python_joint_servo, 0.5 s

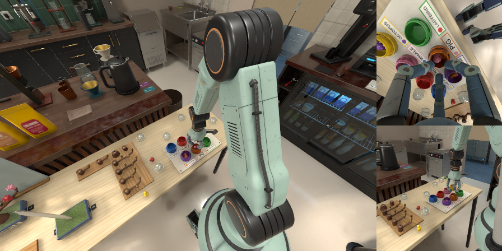R joints 13 24 130 4 19 -133, 342 -86 91, 0 0 -100, -43 90 0, 25, tips 0 -20 147, 18 11 147, -18 11 147. Torso joints 289. Base. Camera 35 169 754, 52 -34 -78, -54 -84 0
arm.servo_j([0.231, 0.423, 2.270, 0.072, 0.329, -2.316])
arm.gripper.move(0.025)
arm.move_thumb(0.000, -0.020, 0.147)
arm.move_index(0.018, 0.011, 0.147)
arm.move_middle(-0.018, 0.011, 0.147)
torso.move(0.289)
base.move(0.000, 0.000, 0.000)

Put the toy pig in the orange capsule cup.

arm.servo_j([0.230, 0.459, 2.259, 0.077, 0.306, -2.358])
arm.gripper.move(0.005)
arm.move_thumb(0.000, -0.009, 0.146)
arm.move_index(0.010, 0.005, 0.147)
arm.move_middle(-0.008, 0.005, 0.147)
